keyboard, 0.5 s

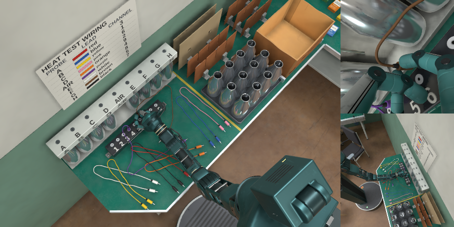R -146 1425 605, -64 46 62, 31 89 -34, 23, tips 0 30 106, 10 6 143, -15 8 141. Base. Camera 1505, 1 92 39, 100 -1 0

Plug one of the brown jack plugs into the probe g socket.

> a10 r11 s27 k3 x15
